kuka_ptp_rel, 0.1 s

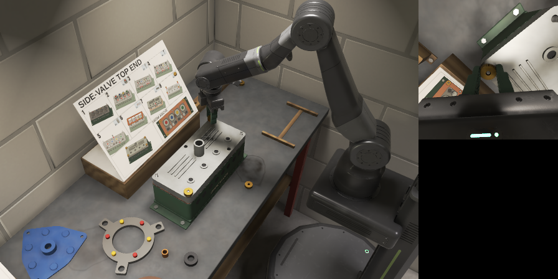R joints -17 40 81 0 59 -38, 578 95 154, 0 0 -100, -82 57 0, 27. Torso joints 463. Base. Camera -27 996 1149, 39 -58 -71, -82 -57 0

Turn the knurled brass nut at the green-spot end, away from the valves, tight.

PTP_REL {A1 -0.01, A2 0.00, A3 0.01, A4 -0.01, A5 0.00, A6 11.15}
GRIP(0.0)
